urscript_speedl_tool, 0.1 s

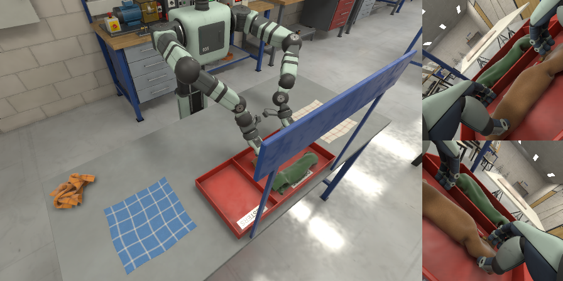R 210 732 598, 11 99 2, 58 -5 -81, 36, tips 13 15 104, 17 64 105, 3 64 105, -11 64 102. L 338 725 690, -6 99 -11, -58 6 81, 46, tips 12 -10 104, 17 -68 106, 3 -69 105, -11 -69 103. Base. Camera 770, -1 72 69, 100 1 0

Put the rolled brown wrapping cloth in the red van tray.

speedl(in_tool([0.001, 0.002, -0.056, 0.00, 0.00, 0.00]), a=5) # right
rq_move(141) # right
set_thumb([0.000, 0.000, 0.000]) # right
set_index([0.000, 0.000, 0.000]) # right
set_middle([0.000, 0.000, 0.000]) # right
set_ring([0.000, 0.000, 0.000]) # right
speedl(in_tool([0.001, -0.006, -0.048, 0.00, 0.00, 0.00]), a=5) # left
rq_move(110) # left
set_thumb([0.000, 0.000, 0.000]) # left
set_index([0.000, 0.000, 0.000]) # left
set_middle([0.000, 0.000, 0.000]) # left
set_ring([0.000, 0.000, 0.000]) # left
set_base([0.000, 0.000, 0.00])
